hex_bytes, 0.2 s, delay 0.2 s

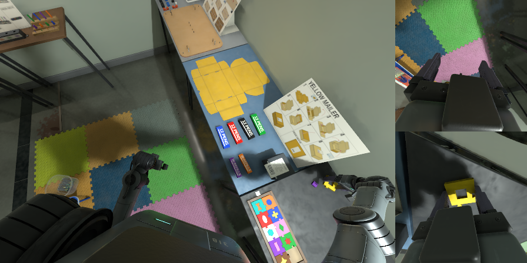R 779 816 -45, 0 100 0, 79 0 -61, 62. L -228 776 58, 0 100 0, 96 0 -29, 94. Base. Camera 835, 0 95 31, 100 0 0

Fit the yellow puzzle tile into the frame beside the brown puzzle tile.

8028047CE800800800714800800800800800800000800800800
